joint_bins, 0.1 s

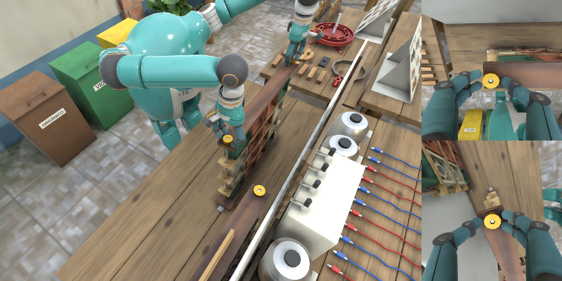R joints 122 49 -95 61 -61 98 40, 543 -174 483, 0 -1 -100, -100 6 0, 34, tips 0 -26 146, 12 25 147, -12 25 146. L joints 119 75 -86 93 -64 101 -38, 442 273 483, 0 1 -100, 15 -99 -1, 34, tips 0 26 146, 12 -25 147, -12 -25 147. Torso joints 485. Base. Camera 839 -498 1049, -46 40 -80, 68 73 -3

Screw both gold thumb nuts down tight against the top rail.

125 128 134 128 124 130 88 70 128 128 128 128 128 128 128 128 128 130 128 125 128 128 127 169 70 128 128 128 128 128 128 128 128 128 128 128 128 128
